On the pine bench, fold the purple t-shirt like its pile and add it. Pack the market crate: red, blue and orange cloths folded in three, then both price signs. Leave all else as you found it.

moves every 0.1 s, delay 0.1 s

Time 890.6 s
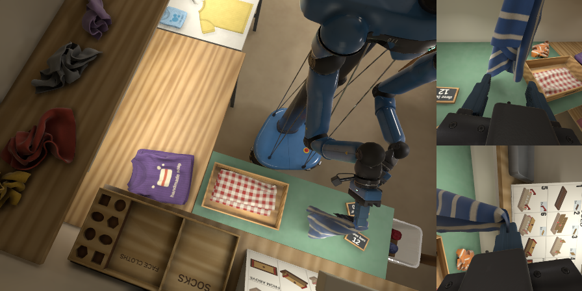C575 R618701243499547412499412453003e610746327 L657767278435536433428498569061e705760396

R500489501 L495496513494506503500
hold
L499500500
hold
hold
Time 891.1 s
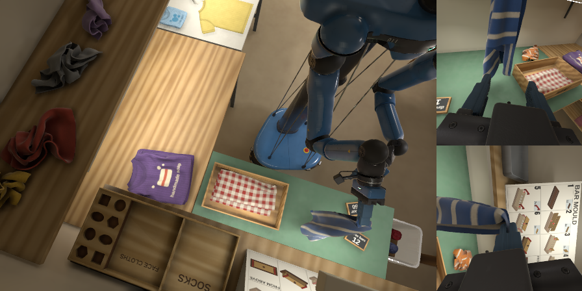C575 R618698243498546411499411454003e610745326 L655766282431531435432500573061e705760398

R501500500
hold
hold
hold
hold
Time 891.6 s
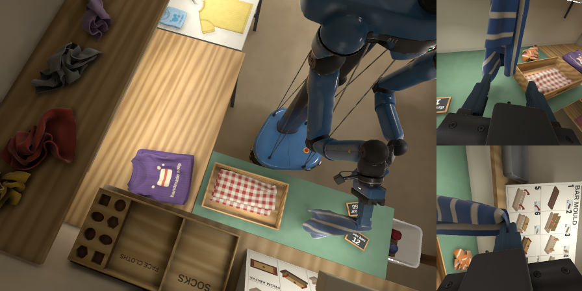C575 R618698243498546411499411454003e610745326 L655766282430531435432500573061e705760398

hold
hold
hold
hold
hold
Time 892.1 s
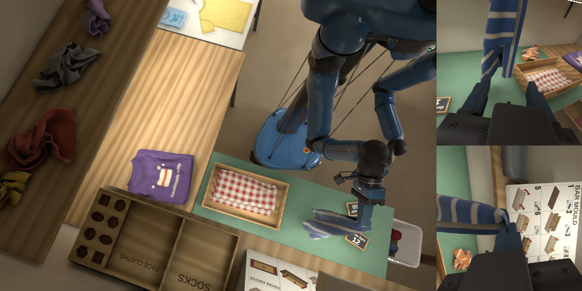C575 R618698243498546411499411454003e610745326 L655766282430531435432500573061e705760398

hold
hold
hold
hold
hold
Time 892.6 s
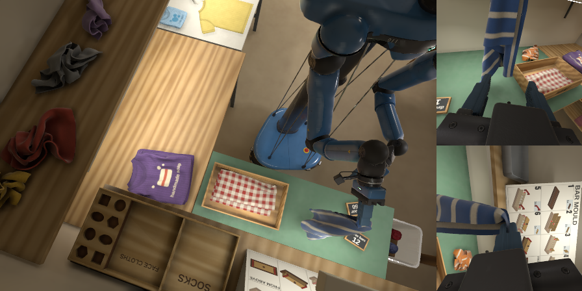C575 R618698243498546411499411454003e610745326 L655766282430531435432500573061e705760398

hold
hold
hold
hold
hold
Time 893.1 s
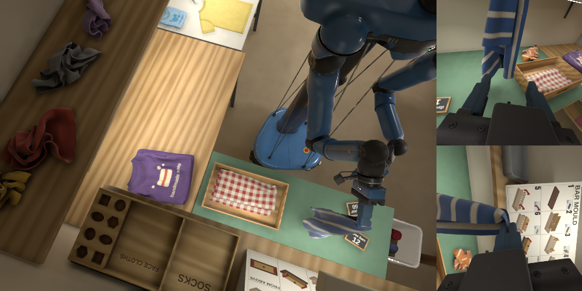C575 R618698243498546411499411454003e610745326 L655766282430531435432500573061e705760398

hold
hold
hold
hold
hold
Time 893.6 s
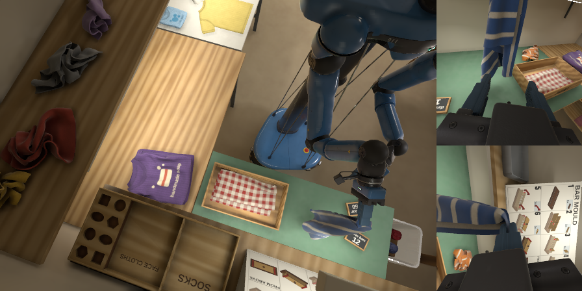C575 R618698243498546411499411454003e610745326 L655766282430531435432500573061e705760398

hold
hold
hold
hold
hold
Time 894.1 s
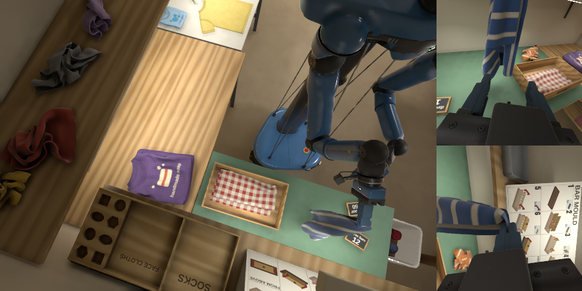C575 R618698243498546411499411454003e610745326 L655766282430531435432500573061e705760398

hold
hold
hold
hold
hold
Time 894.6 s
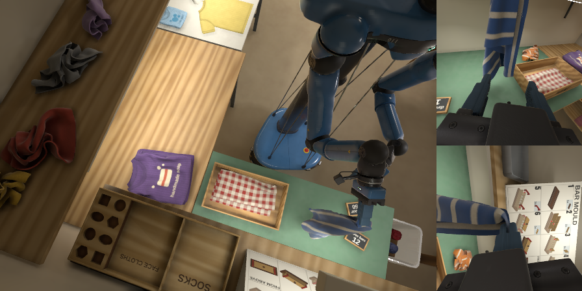C575 R618698243498546411499411454003e610745326 L655766282430531435432500573061e705760398

hold
hold
hold
hold
hold
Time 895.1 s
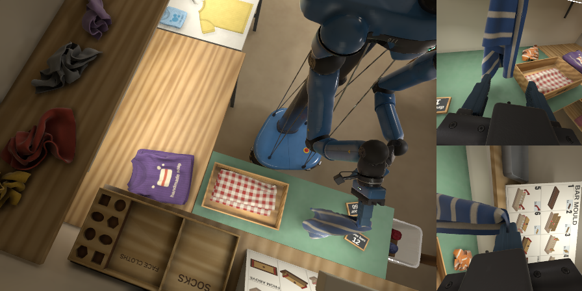C575 R618698243498546411499411454003e610745326 L655766282430531435432500573061e705760398

hold
hold
hold
hold
hold
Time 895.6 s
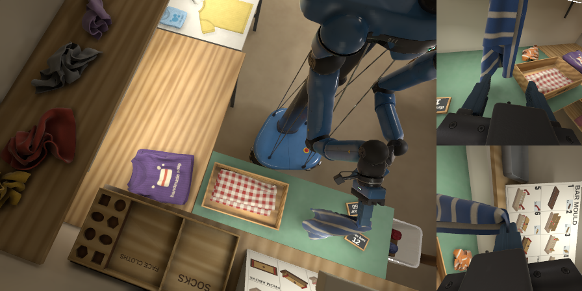C575 R618698243498546411499411454003e610745326 L655766282430531435432500573061e705760398

hold
hold
hold
hold
hold
hold
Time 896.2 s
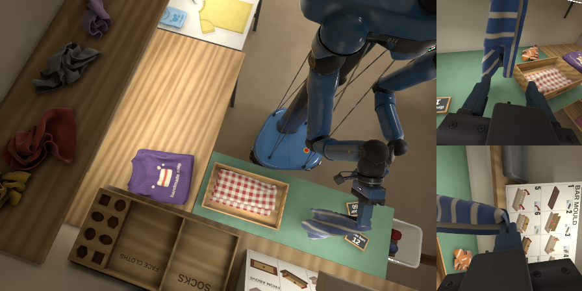C575 R618698243498546411499411454003e610745326 L655766282430531435432500573061e705760398

hold
hold
hold
hold
hold
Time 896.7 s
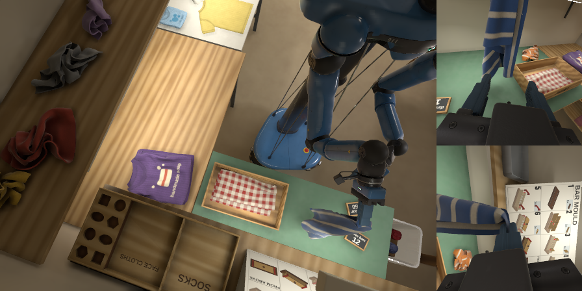C575 R618698243498546411499411454003e610745326 L655766282430531435432500573061e705760398

hold
hold
hold
hold
hold
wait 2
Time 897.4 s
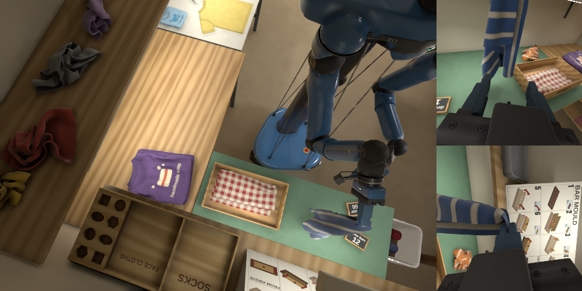C575 R618698243498546411499411454003e610745326 L655766282430531435432500573061e705760398

hold
hold
hold
hold
hold
R500499500500498506500 L498500499499498500500
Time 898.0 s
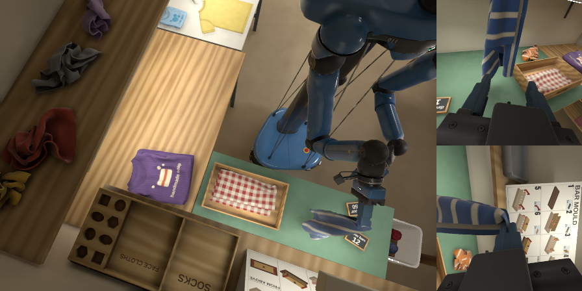C575 R618698243498546411499411454003e610745326 L655766282430531435432500573061e705760398

R500499499500496512500 L497500499499497500500
R501499499500496514500 L496500499499496501500
R501499499500496514500 L496500498499496501497
R501499499500496514500 L496501498499496501500
R500499498500496513500 L496501498499496501500
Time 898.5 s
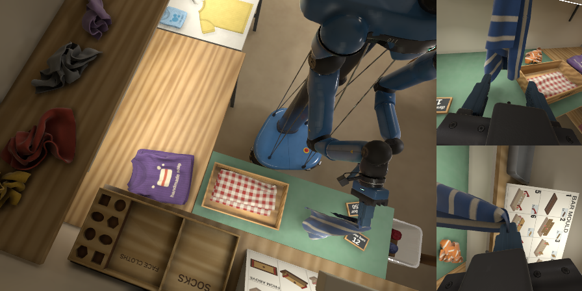C575 R619698243494545411522414455003e612744326 L653766281434529430427500569061e707759400

R500500498500496513500 L496500498499496501500
R501500499500496514500 L496500498499496500500
R501499499500495514500 L496501499499496500500
R501499499501496513500 L497500499499496501500
R501499499501496513500 L497500498499496501500
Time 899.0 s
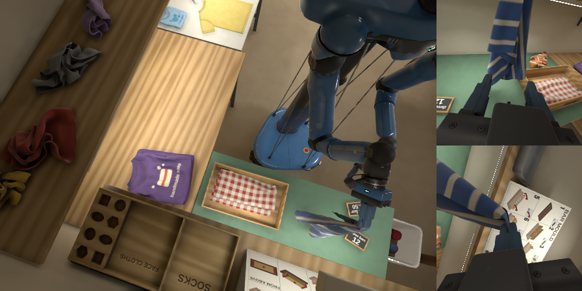C575 R619698242490543410547423457003e613744326 L651767280440527425422501563058e710759400

R501499499500496514500 L496500498499496501497
R501499499500496514500 L496500498499496501500
R501499499500496513500 L496501499499496501500
R500499498500496513500 L496501499498496501500
R500499498500496514500 L496500498498496501500
